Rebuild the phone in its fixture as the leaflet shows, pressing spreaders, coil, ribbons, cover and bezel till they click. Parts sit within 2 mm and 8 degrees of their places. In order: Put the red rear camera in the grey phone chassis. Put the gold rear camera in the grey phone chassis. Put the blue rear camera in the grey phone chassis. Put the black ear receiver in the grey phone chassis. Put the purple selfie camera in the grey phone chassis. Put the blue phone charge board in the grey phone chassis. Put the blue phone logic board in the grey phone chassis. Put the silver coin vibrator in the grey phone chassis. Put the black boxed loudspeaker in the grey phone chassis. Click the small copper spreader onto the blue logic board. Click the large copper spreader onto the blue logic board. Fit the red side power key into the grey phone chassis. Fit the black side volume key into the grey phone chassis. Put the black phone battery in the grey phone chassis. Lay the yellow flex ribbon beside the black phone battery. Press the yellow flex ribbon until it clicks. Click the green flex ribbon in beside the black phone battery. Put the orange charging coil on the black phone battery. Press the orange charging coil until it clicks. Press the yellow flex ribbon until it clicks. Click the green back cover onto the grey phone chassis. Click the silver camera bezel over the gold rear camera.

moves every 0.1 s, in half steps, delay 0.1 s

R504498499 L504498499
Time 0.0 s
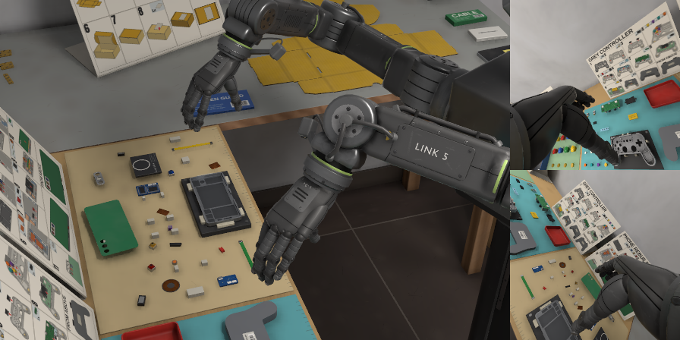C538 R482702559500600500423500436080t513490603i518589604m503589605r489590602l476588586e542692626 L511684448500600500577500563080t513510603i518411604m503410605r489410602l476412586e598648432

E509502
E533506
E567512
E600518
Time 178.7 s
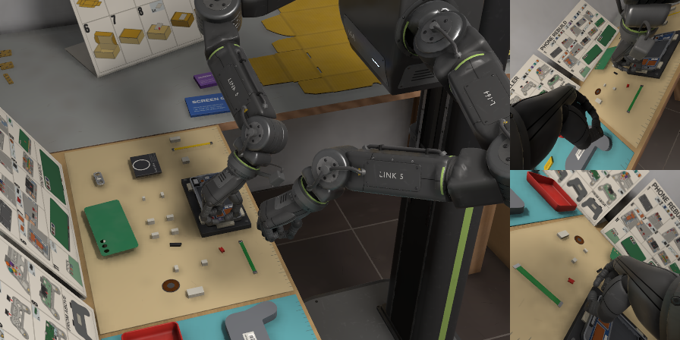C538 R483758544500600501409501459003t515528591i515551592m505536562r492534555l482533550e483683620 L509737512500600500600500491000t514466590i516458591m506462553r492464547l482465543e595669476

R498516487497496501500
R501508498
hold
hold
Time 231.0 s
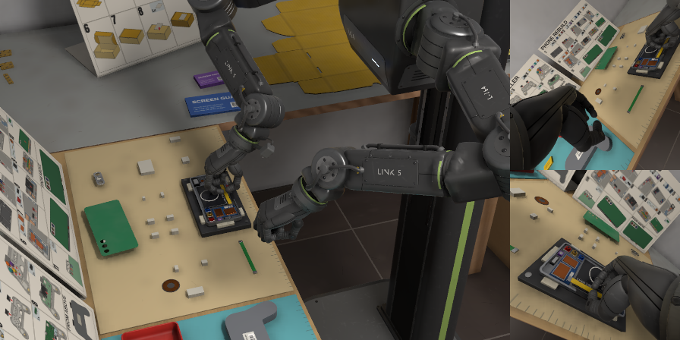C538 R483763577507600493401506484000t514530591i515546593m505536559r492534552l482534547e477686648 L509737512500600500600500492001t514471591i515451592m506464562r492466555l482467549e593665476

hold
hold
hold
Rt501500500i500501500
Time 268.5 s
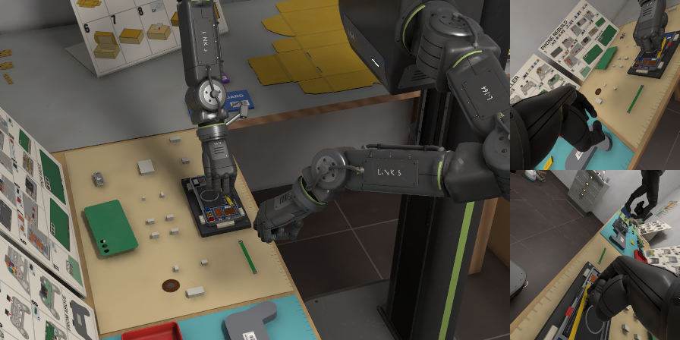C538 R485759573500600500529500404000t518537568i515540604m505537562r492534556l481532551e474658641 L509737512500600500600500492001t514471591i515451592m506464562r492466555l482467549e593665476

hold
hold
R499500502
R497500501
hold
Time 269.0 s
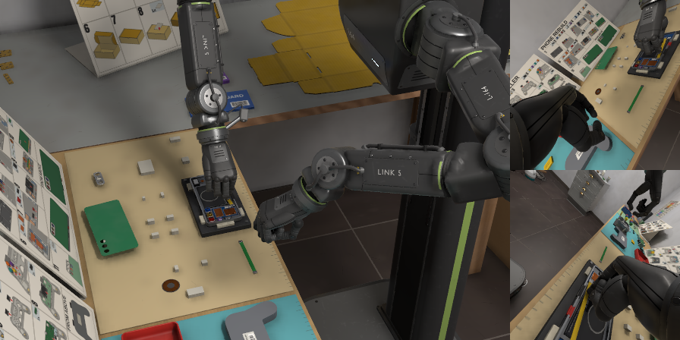C538 R485760573500600500529500404000t517537568i515539604m505537562r492534556l481532551e474659640 L509737512500600500600500492001t514471591i515451592m506464562r492466555l482467549e593665476

R497500501i500502501
hold
hold
Ri499502501
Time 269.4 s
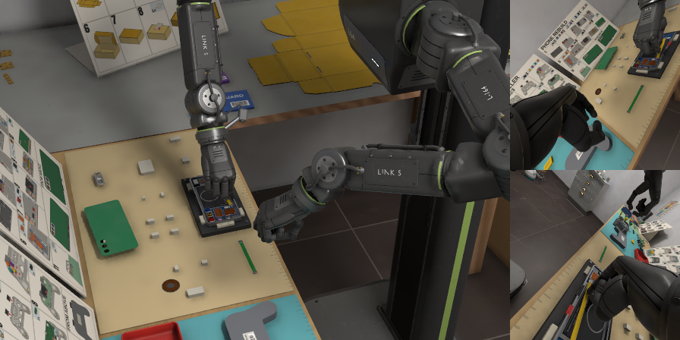C538 R485760572500600500529500404000t517537568i515540604m505537562r492534556l481532551e474659641 L509737512500600500600500492001t514471591i515451592m506464562r492466555l482467549e593665476

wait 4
R501500503500504500500i499503501
R501500504500510500500
R501500504500514500500
R501500503500516500500
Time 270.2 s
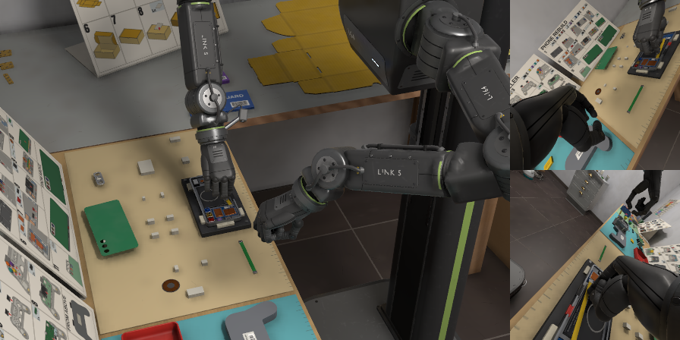C538 R484760573500600500526500404000t517537568i514540605m505537562r492534556l481532551e474658640 L509737512500600500600500492001t514471591i515451592m506464562r492466555l482467549e593665476

R501500503500516500500
R501500503500516500500
hold
hold
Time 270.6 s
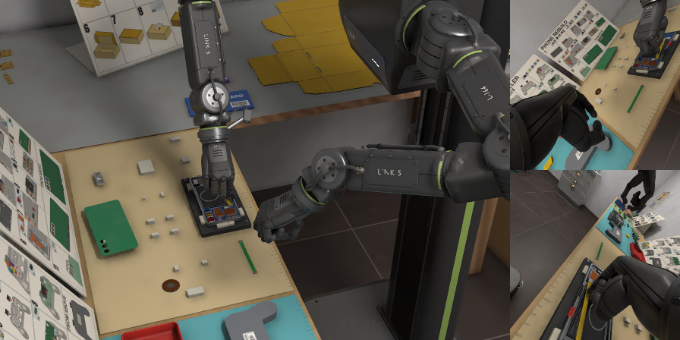C538 R484760573500600500518500402000t517537568i514541605m505537562r492534556l481532551e474657639 L509737512500600500600500492001t514471591i515451592m506464562r492466555l482467549e593665476

Ri500501500
hold
hold
R501492504i500499500
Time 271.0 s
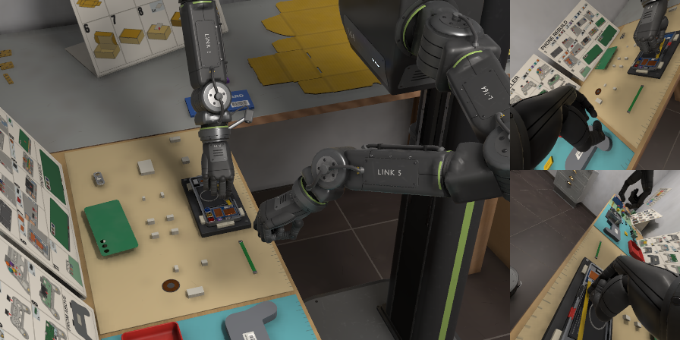C538 R484760573500600500516500401000t517537568i514541605m505537562r492534556l481532551e474657639 L509737512500600500600500492001t514471591i515451592m506464562r492466555l482467549e593665476

R500484508i499500500
R488482524i500499500
R479488542
R468494555
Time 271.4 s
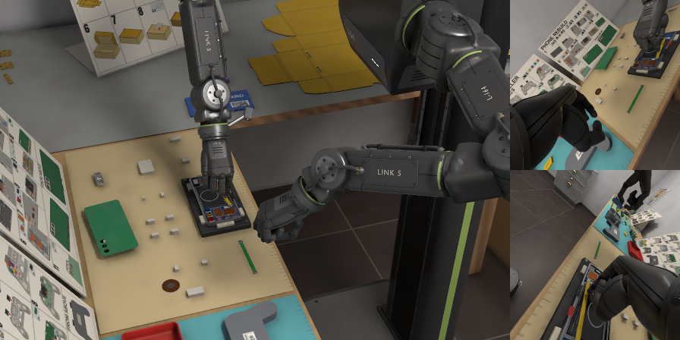C538 R483758574500600500516500401000t517537568i514540605m505537562r492534556l481532551e474655643 L509737512500600500600500492001t514471591i515451592m506464562r492466555l482467549e593665476

R464500562
R464500560
R466502554
R475506538
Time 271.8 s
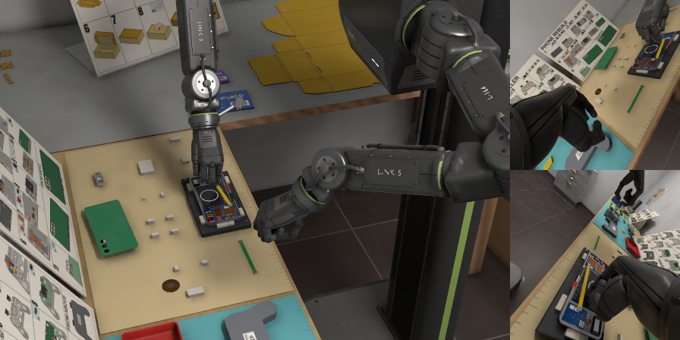C538 R477758584500600500516500401000t517537568i514540605m505537562r492534556l481532551e473656653 L509737512500600500600500492001t514471591i515451592m506464562r492466555l482467549e594665476

R487510523
R495508511
hold
hold
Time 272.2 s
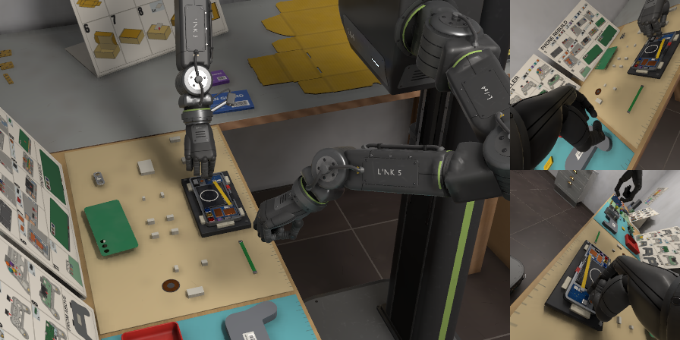C538 R475759587500600500516500401000t517537568i514540605m505537562r492534556l481532551e473658656 L509737512500600500600500492001t514471591i515451592m506464562r492466555l482467549e594665476

hold
R501502503
hold
R501504503
R499504502500502500500
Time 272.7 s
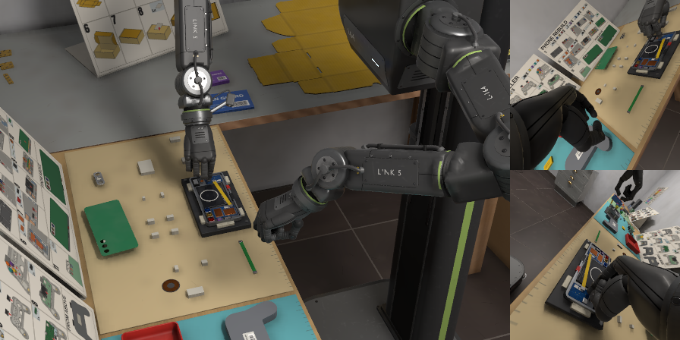C538 R475760588500600500516500401000t517537568i514540605m505537562r492534556l481532551e473658656 L509737512500600500600500492001t514471591i515451592m506464562r492466555l482467549e594665476

hold
R501502503
R505500504
R510498503
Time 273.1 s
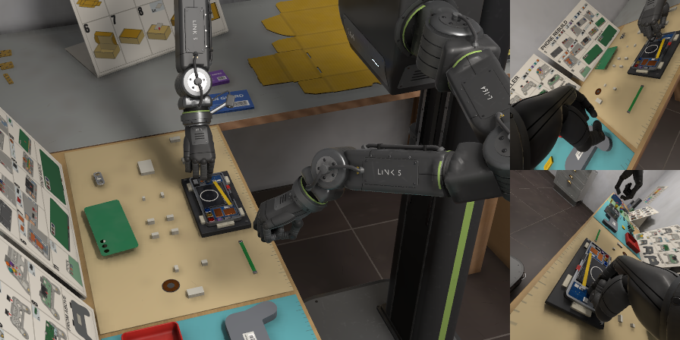C538 R474760588500600500515500401000t517537568i514540605m505537562r492534556l481532551e473658656 L509737512500600500600500492001t514471591i515451592m506464562r492466555l482467549e594665476

R511498504
R511498504
R511498505
R511498505
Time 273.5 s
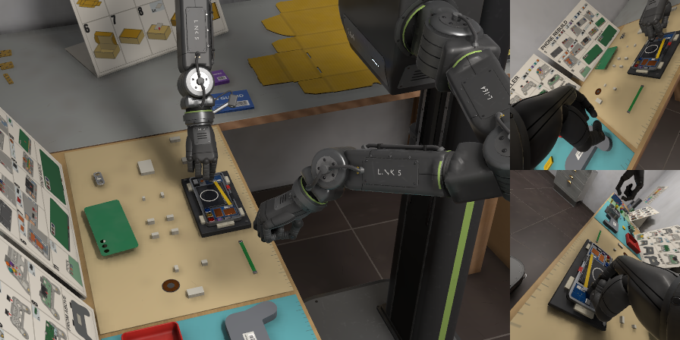C538 R476760588500600500515500401000t517537568i514540605m505537562r492534556l481532551e473658656 L509737512500600500600500492001t514471591i515451592m506464562r492466555l482467549e594665476

R513498506
R513500506
hold
hold
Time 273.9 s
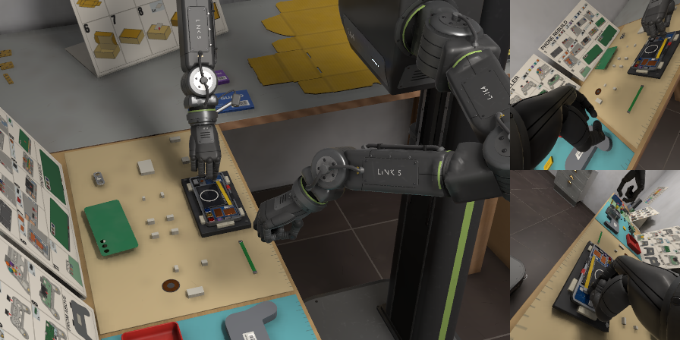C538 R478760588500600500515500401000t517537568i514540605m505537562r492534556l481532551e473658656 L509737512500600500600500492001t514471591i515451592m506464562r492466555l482467549e594665476

hold
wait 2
R503500503
R505498504
hold
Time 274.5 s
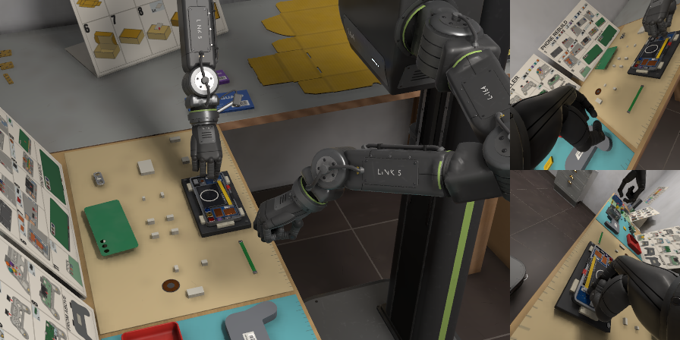C538 R478760589500600500515500401000t517537568i514540605m505537562r492534556l481532551e473658656 L509737512500600500600500492001t514471591i515451592m506464562r492466555l482467549e594665476

hold
hold
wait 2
R501490498
R503482490500498500500
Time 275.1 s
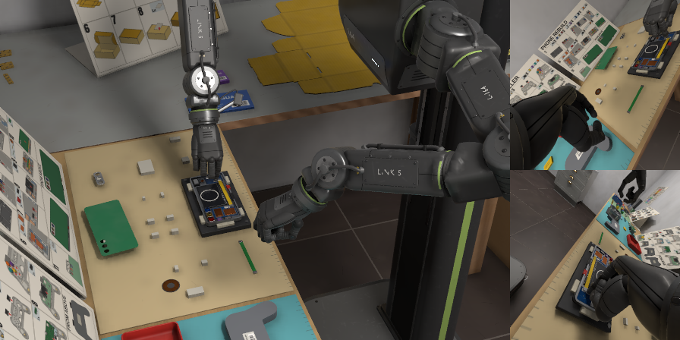C538 R478760589500600500515500401000t517537568i514540605m505537562r492534556l481532551e473657656 L509737512500600500600500492001t514471591i515451592m506464562r492466555l482467549e594665476

R511476472500494500500
R521476454500490500500
R524480451500488500500
R522484457500490500500
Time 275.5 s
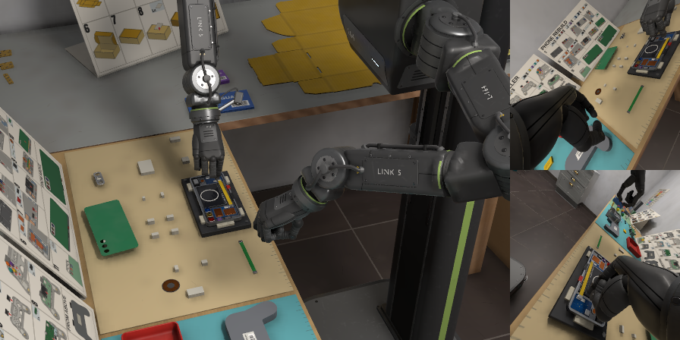C538 R480757584500600500519500402000t517537568i514540605m505537562r492534556l481532551e474654650 L509737512500600500600500492001t514471591i515451592m506464562r492466555l482467549e594665476

R515490473
hold
hold
hold
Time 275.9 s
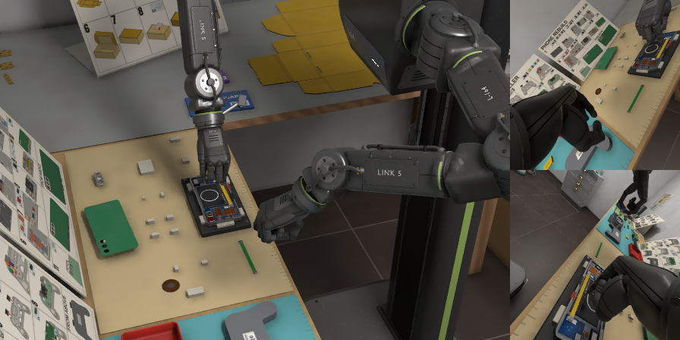C538 R482755579500600501522501402000t517537568i514540605m505537562r492534556l481532551e474653646 L509737512500600500600500492001t514471591i515451592m506464562r492466555l482467549e593665476

hold
hold
Rt500500502i500502501
Rt499499515i498514503
Rt498484532i498531503
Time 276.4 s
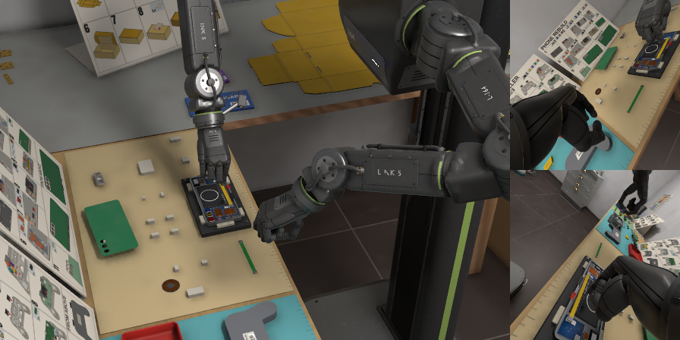C538 R482755579500600500522500403000t517537572i514544606m505537562r492534556l481532551e474653646 L509737512500600500600500492001t514471591i515451592m506464562r492466555l482467549e594665476

Rt496464533i498539500
Rt496456519i500534496l501500500
Rt498471506
Rt499485499i500510497
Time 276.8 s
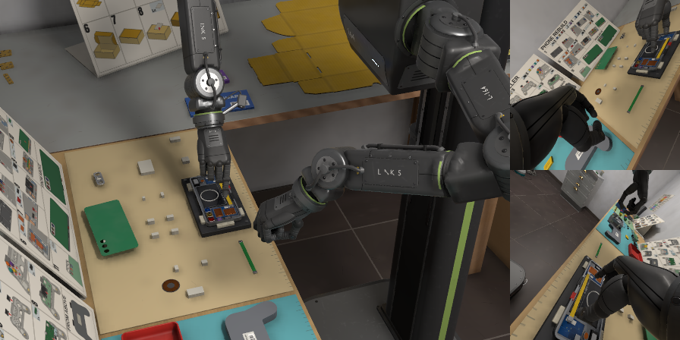C538 R482755579500600500522500403051t513496605i513583606m505537562r492534556l482532551e474653646 L509737512500600500600500492001t514471591i515451592m506464562r492466555l482467549e594665476

Rt500494498i500506498
hold
hold
Rt500501500i500499500
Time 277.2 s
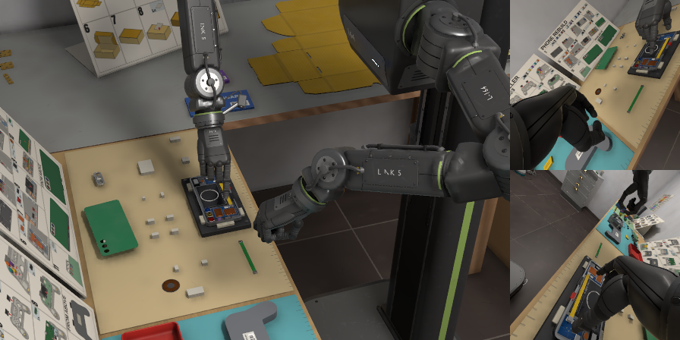C538 R482755579500600500522500403059t513490603i513587605m505537562r492534556l482532551e474653646 L509737512500600500600500492001t514471591i515451592m506464562r492466555l482467549e594665476

R502502501t500509500i500495501
R500506500t500511497i500495499
R499508497t500509495
R498508499t500505494i500499497
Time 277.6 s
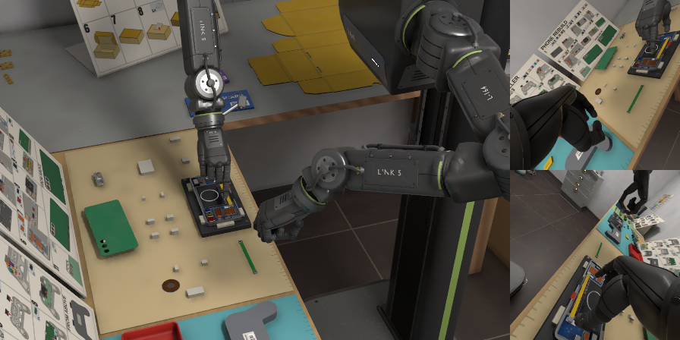C538 R482756579500600500522500403044t513501601i513580605m505537562r492534556l482532551e474654646 L509737512500600500600500492001t514471591i515451592m506464562r492466555l482467549e594665476

R498508499t500505493i500496494
R498510499t500506493i500495494
R497510497t500506494i500496494
R497508497t500506496i500496494
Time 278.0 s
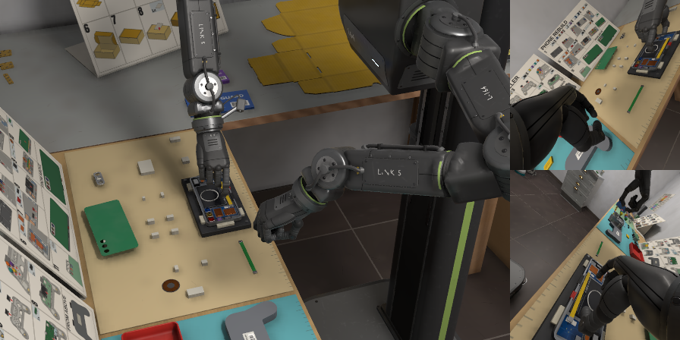C538 R482758578500600500522500403035t513508592i513574598m505537562r492534556l482532551e474656646 L509737512500600500600500492001t514471591i515451592m506464562r492466555l482467549e594665476

Rt500505498i500496494
Rt500504499i500496495
R501500503t500505500i500496497
R501500503i500496499
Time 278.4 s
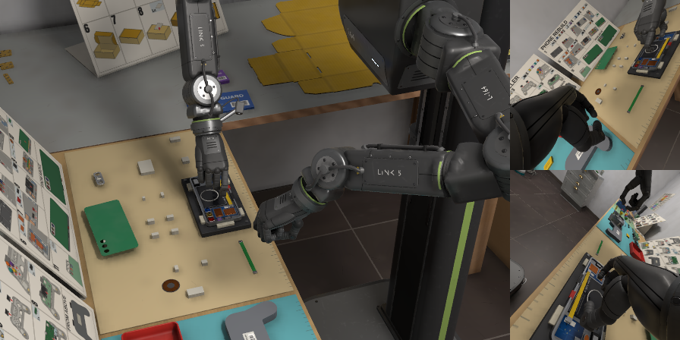C538 R481758577500600500522500403026t513514590i513569591m505537562r492534556l482532551e474656645 L509737512500600500600500492001t514471591i515451592m506464562r492466555l482467549e594665476

Rt501503500i501495500
Ri501495500
Ri500495500
Rt500501500i500495500
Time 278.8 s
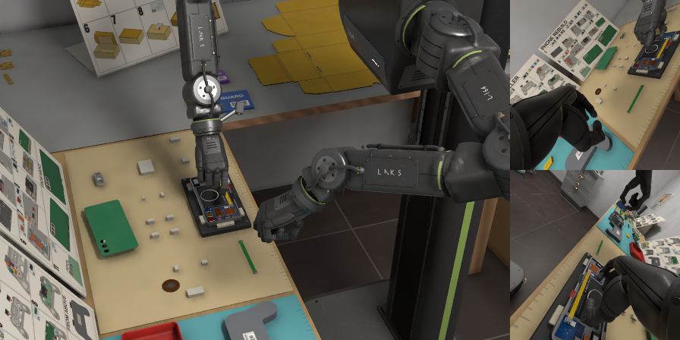C538 R481759577500600500522500403020t514517590i514563591m505537562r492534556l482532551e474656645 L509737512500600500600500492001t514471591i515451592m506464562r492466555l482467549e594665476

Rt499496500i500495500
Ri500495500
Ri501495500
Ri501495500
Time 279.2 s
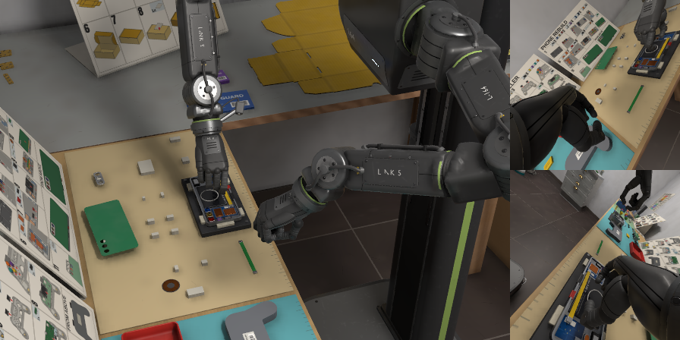C538 R481759577500600500522500403020t513513590i514556591m505537562r492534556l482532551e474656645 L509737512500600500600500492001t514471591i515451592m506464562r492466555l482467549e594665476

Ri501495500
Ri500495500
Ri500495500
Ri500495500
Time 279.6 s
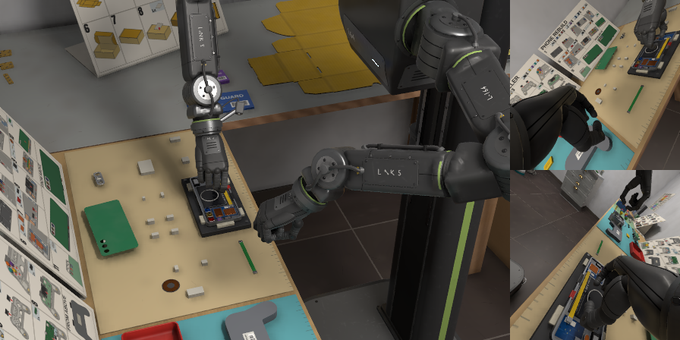C538 R481759577500600500522500403017t513513590i515550592m505537562r492534556l482532551e474656645 L509737512500600500600500492001t514471591i515451592m506464562r492466555l482467549e594665476

Ri501495500
Ri501495500
Ri501495499
Rt500502500i500498499l500500499
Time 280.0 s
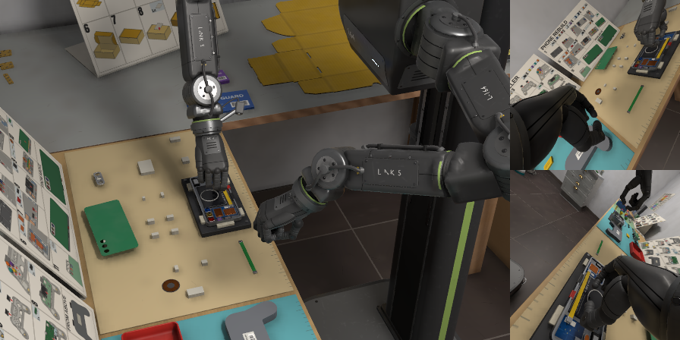C538 R481759577500600500522500403014t513513590i516544592m505537562r492534556l482532551e474656645 L509737512500600500600500492001t514471591i515451592m506464562r492466555l482467549e594665476

Rt500499500i499500500
Rt501504500i500499500
hold
hold
Rt501505500i500499500
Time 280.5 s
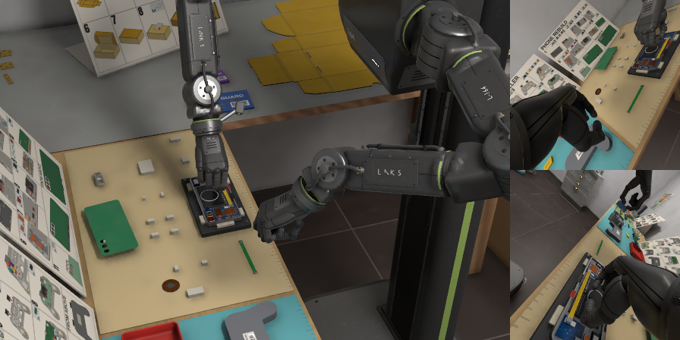C538 R481759577500600500522500403010t514517590i516543591m505537562r492534556l482532550e474656645 L509737512500600500600500492001t514471591i515451592m506464562r492466555l482467549e594665476

Rt500505500
Rt500505500
Rt500505500
Rt500505500
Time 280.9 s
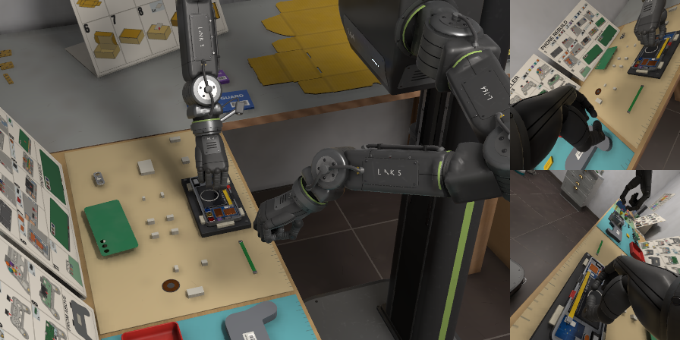C538 R481759577500600500522500403004t514523591i516542591m505537562r492534556l482532550e474656645 L509737512500600500600500492001t514471591i515451592m506464562r492466555l482467549e594665476

Rt500505500
R503500503t500505500
R506506502t500506500
R510510503t500506500
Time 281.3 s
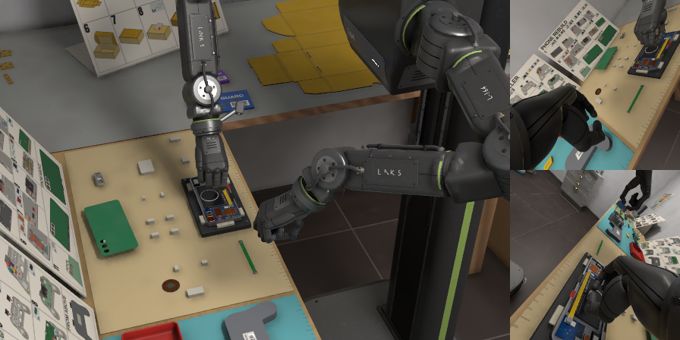C538 R481759577500600500522500403000t514529591i516542591m505537562r492534556l482532550e474657645 L509737512500600500600500492001t514471591i515451592m506464562r492466555l482467549e594665476

R511514504498498499500t500505500
R513516506t500505500
R509518505t501502498i501497498
R506518506t501506496i501493496m500500498r500500498l500501499
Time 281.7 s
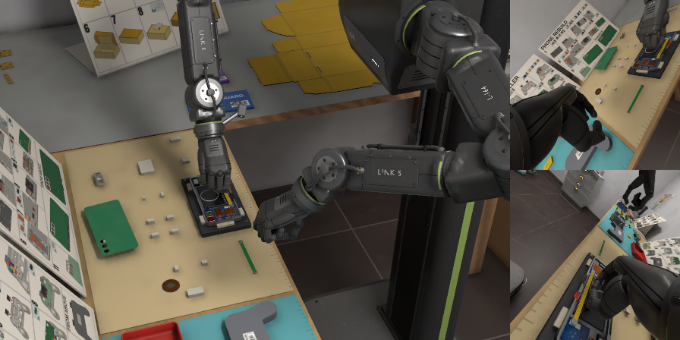C538 R483761578500600500523500403000t514534591i516543592m505537562r492534556l482532550e473659646 L509737512500600500600500492001t514471591i515451592m506464562r492466555l482467549e594665476

R503518503t502509494i502490494m500500497l501500498
R501516503t502510494i501491494r500500497l501500498
R502516501m500500497l501500498
R501516503r500500498l501500498
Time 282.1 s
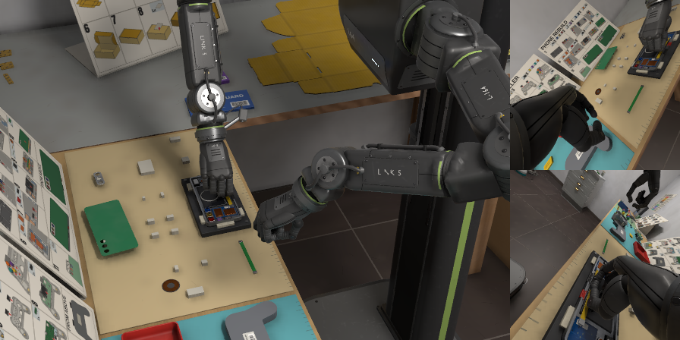C538 R483764578500600500523499403000t513534590i516541591m505537559r492534553l482533548e473662646 L509737512500600500600500492001t514471591i515451592m506464562r492466555l482467549e593665476

Rm500500497r500500498l500500498
Rr500500498l500500498
Rm500500497r500500498l500500498
R499512502r500500498l500501498
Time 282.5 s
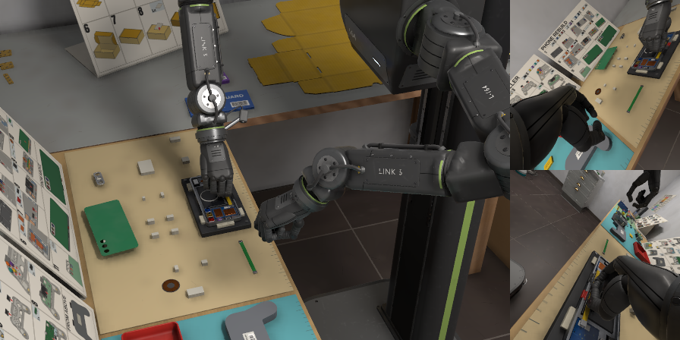C538 R483764578500600499523499403000t514534589i517540590m505537556r492533551l482533545e473662646 L509737512500600500600500492001t514471591i515451592m506464562r492466555l482467549e593665476

R501504503m500500498r500501498
R501494503m500501498
R497482501r500501499l500501499
R494470500r500501499
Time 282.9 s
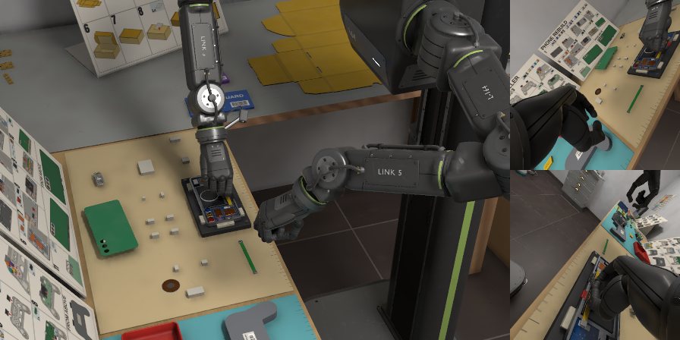C538 R483764578500600499523499403000t513534589i516541590m505537553r492534548l482534544e473661646 L509737512500600500600500492001t514471591i515451592m506464562r492466555l482467549e593665476

R492464500
R490468499i502492495l500501500
Rr499501499
R496490501
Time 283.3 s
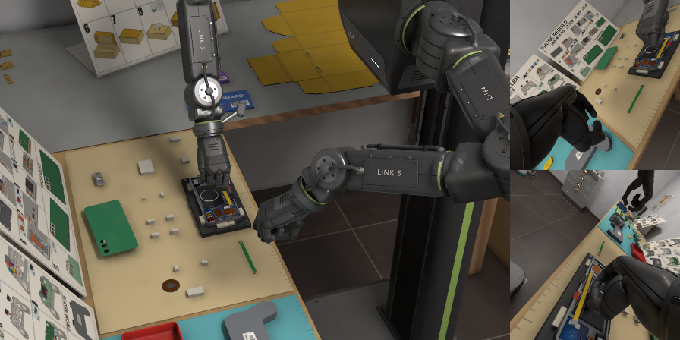C538 R482759577500600500523500403000t513534589i516541590m505538553r492535548l482535543e474657646 L509737512500600500600500492001t514471591i515451592m506464562r492466555l482467549e594665476

hold
hold
hold
hold
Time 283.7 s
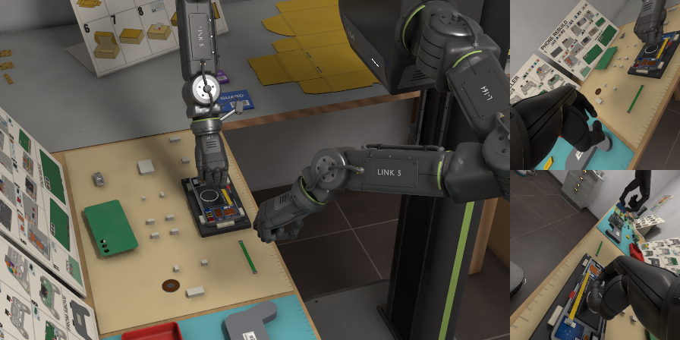C538 R481758577500600500523500403000t513534590i516541590m505538553r491536547l482535543e474657646 L509737512500600500600500492001t514471591i515451592m506464562r492466555l482467549e594665476

R505494504
R509488505
R512484508
R514482509
R510486507
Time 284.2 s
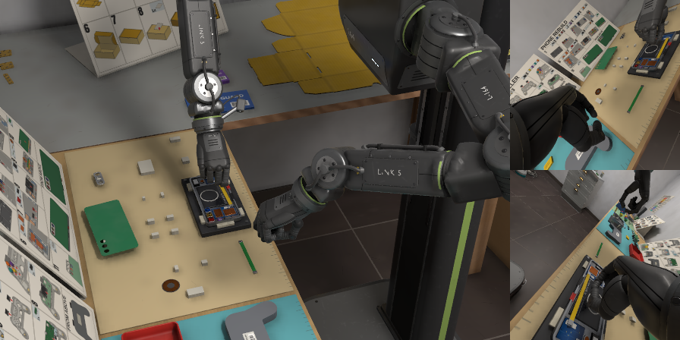C538 R483756578500600500523500403000t513534590i516541590m505538553r491536547l482535543e474654646 L509737512500600500600500492001t514471591i515451592m506464562r492466555l482467549e594665476

hold
hold
hold
Rt502507497i501495497
Rt510512497i500501501m500498503
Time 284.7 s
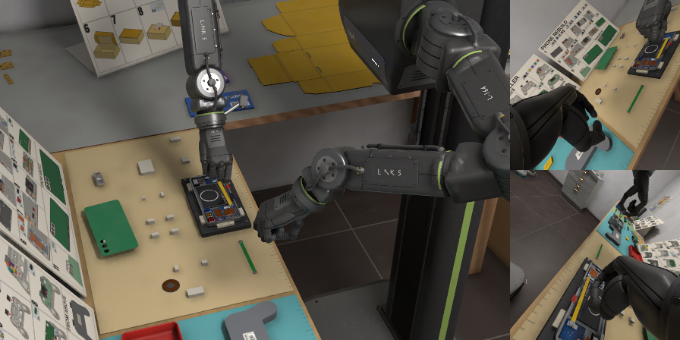C538 R483755578500600500523500403000t513534590i516541591m505538553r491536547l482535543e474653646 L509737512500600500600500492001t514471591i515451592m506464562r492466555l482467549e594665476

Rt525522495i497529512m499501528r501496512l501498504
Rt534531488i499561504m498532551r499509542l500498523
Rt528536480i504566490m498580536r495550552l493522542
Rt512533476i506544484m499584506r493588521l483560531
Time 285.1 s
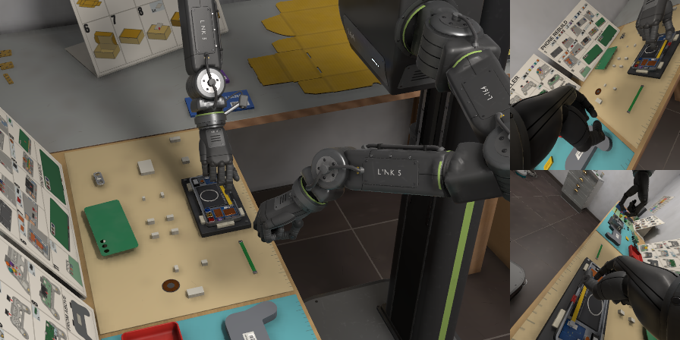C538 R483755578500600500523500403008t548563581i515598598m503570606r490545591l482534569e474653646 L509737512500600500600500492001t514471591i515451592m506464562r492466555l482467549e594665476

Rt500524480i507518489r495576491l483568504
Rt495512490i504506494m501517490r499531487l490539491
Rt496502500i499494505m500502499r501505495l498511493
Rt498488508i493470518m499465514r501484509l500497502
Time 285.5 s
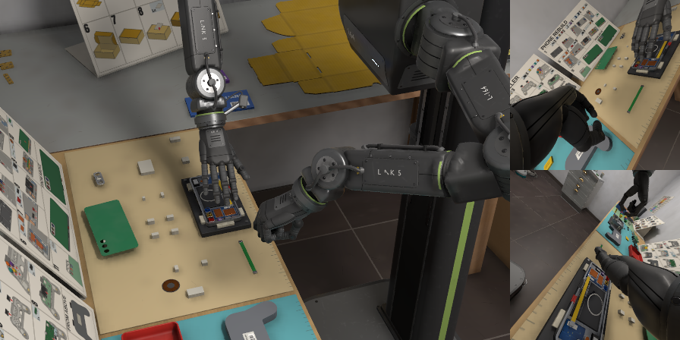C538 R483755578500600500523500403019t549586563i521614589m504622592r486615588l465597578e474653646 L509737512500600500600500492001t514471591i515451592m506464562r492466555l482467549e594665476

Rt491476511i492444519m500427500r503443509l506467510
Rt482465507i496439509m502424470r505423481l513440493
Rt474463497i500461500m502454461r505441461l514445471
Rt481475495r503476462l516475464
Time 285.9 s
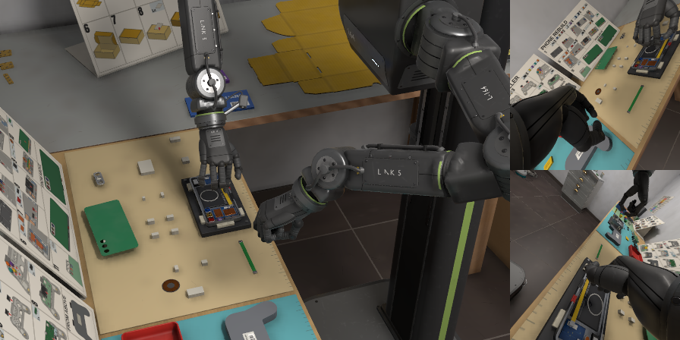C538 R483755578500600500523500403000t530552573i514548607m505539574r491537575l476537572e474653646 L509737512500600500600500492001t514471591i515451592m506464562r492466555l482467549e594665476

Rt490487497i500496499r501496482l506495481
Rt496497498i500497499m501499495r500500493l501499493
R501500503t498499499i500497499m501500496l500500497
R501506503t499499499
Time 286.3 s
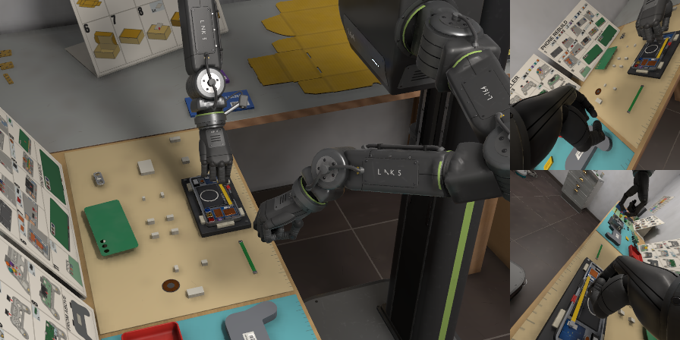C538 R483755578500600500523500403000t520539569i514542605m505536564r492534556l482532551e474653646 L509737512500600500600500492001t514471591i515451592m506464562r492466555l482467549e594665476

R503516503t498498499i500498500
R503522503
R501524503
R501518503499502502500
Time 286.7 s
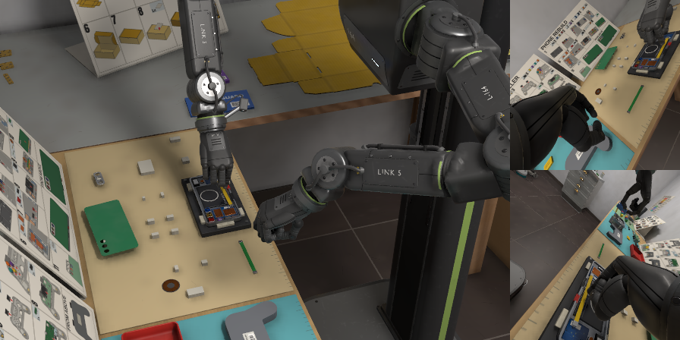C538 R484758578500600500523500403000t518537568i515539604m506536563r491534555l481533550e474656646 L509737512500600500600500492001t514471591i515451592m506464562r492466555l482467549e594665476

R501512503
R501506503
hold
hold
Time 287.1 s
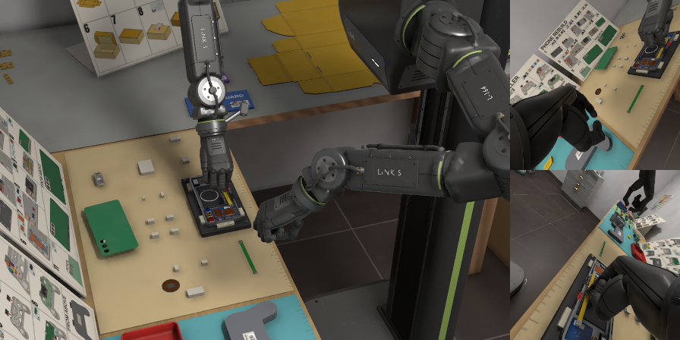C538 R483760578500600500522500403000t518537568i515539604m506536563r491534555l481533550e473658646 L509737512500600500600500492001t514471591i515451592m506464562r492466555l482467549e594665476

R499500502
R497500501
R497498501
hold
R499498502
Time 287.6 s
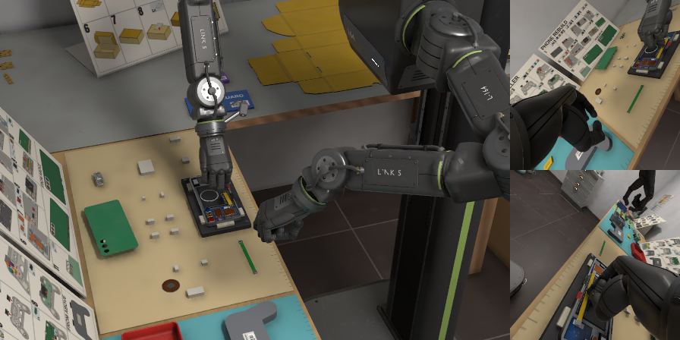C538 R483760578500600500522500403000t518537568i515539604m506536563r491534555l481533550e473658646 L509737512500600500600500492001t514471591i515451592m506464562r492466555l482467549e594665476

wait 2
R503500503
R505500504
R507500504
hold
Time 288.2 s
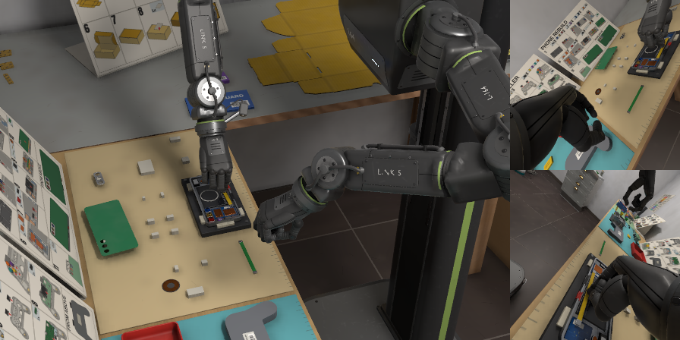C538 R483760578500600499522500403000t518537568i515539604m506536563r491534555l481533550e473658646 L509737512500600500600500492001t514471591i515451592m506464562r492466555l482467549e594665476

hold
R503500503
Ri500502501
hold
